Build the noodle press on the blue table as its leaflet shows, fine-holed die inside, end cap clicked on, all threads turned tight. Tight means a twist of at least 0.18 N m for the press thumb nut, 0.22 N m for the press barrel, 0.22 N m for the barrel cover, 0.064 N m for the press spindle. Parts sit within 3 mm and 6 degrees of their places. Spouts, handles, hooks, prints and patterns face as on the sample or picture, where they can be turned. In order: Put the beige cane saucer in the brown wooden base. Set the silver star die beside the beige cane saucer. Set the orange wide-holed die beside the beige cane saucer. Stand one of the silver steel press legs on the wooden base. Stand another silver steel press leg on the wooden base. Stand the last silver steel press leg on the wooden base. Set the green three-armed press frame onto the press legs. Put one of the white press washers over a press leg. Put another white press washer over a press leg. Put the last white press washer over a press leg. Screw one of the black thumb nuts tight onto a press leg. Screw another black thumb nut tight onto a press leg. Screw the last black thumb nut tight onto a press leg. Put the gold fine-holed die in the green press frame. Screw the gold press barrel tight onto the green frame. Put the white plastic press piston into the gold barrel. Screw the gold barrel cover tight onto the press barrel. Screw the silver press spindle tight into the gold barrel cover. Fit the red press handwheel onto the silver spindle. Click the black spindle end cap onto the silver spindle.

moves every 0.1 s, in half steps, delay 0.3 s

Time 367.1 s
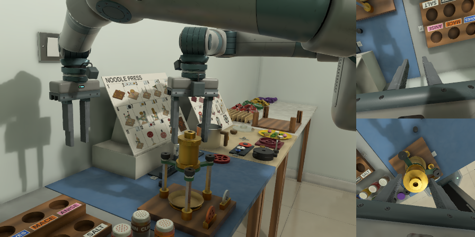C513 R511564444500600500595500531076e543493522 L433570447501600500443500418038e476477378

R504496501499350502500
R504496501499350502500
R502494501500350500500
R502496501500350500500
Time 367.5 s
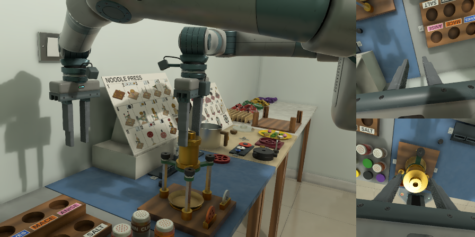C513 R511564444501600500535500594076e543492522 L432570447501600500443500418038e476477378

R502498501500358500500
R504498501500396500500e500496500
R504498501499438502500
hold
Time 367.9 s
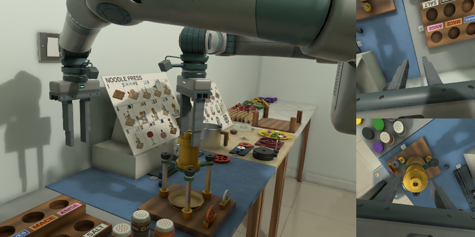C513 R511563444500600500458500591076e543491522 L433570447501600500443500418038e477478378

R503500499500492500469
R502500501500498500500
hold
hold
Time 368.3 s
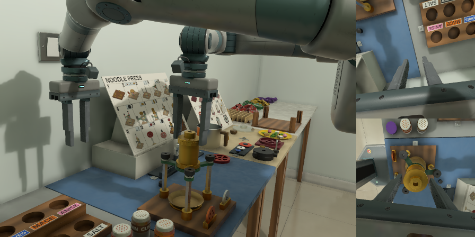C513 R511563444500600500422500563076e543490522 L432570447501600500443500418038e477478378

R502500501500502500500
R502502501500516500500
R502506501500538500500
R503506499500576500500
R502506501500612500500
